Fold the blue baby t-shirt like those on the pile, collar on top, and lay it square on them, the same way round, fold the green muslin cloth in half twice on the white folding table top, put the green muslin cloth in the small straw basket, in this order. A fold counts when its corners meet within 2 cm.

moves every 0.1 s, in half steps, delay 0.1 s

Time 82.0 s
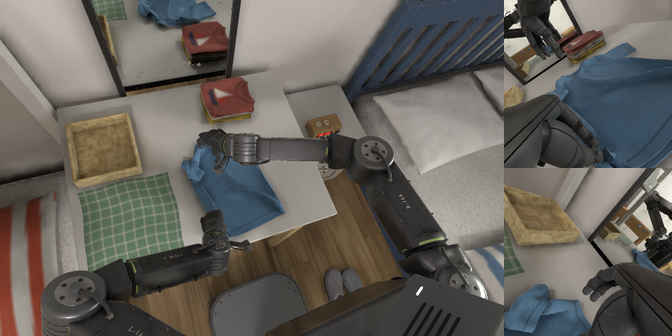C565 R496709353490600501431492572052t513506605i520571605m505571605r491534555l482532550e591653326 L509727303518598510526505404000t512471605i514459605m505462553r492464547l482465543e445651247

R454530496504484518500t500503500i500499500m500499500r500501500l500501500
R458532497506482519500t500508500i500497500m500497500r500500499
R460536497508480519500t500498500i500502500m500502501r500500501l500500501
R465540498508480519500t500500499m500502500
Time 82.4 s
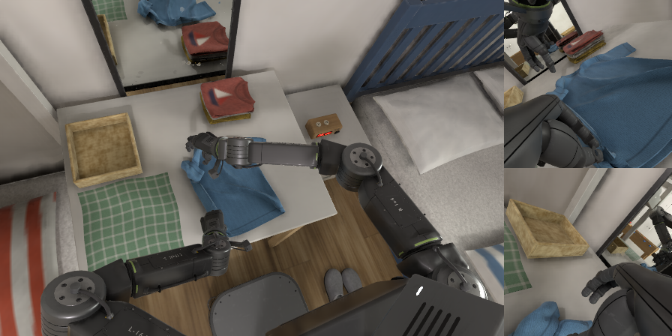C565 R488714352482598501426485566046t513509605i520568605m505568605r491534555l482533550e587658324 L509727303518598510526505404000t512471605i514459605m505462553r492464547l482465543e445651247

R467544497508482517500
R471548498507486513500
R475550499
R484550500e464538469
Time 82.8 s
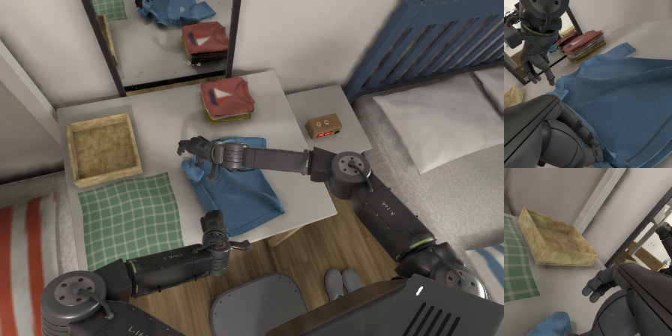C565 R482721352473596503421476557048t513509604i520570605m505570605r491534556l482533550e583664320 L509727303518598510526505404000t512471605i514459605m505462553r492464547l482465543e445651247

R487544499e470540468
R493538497e477536472
R498530498
R502520498
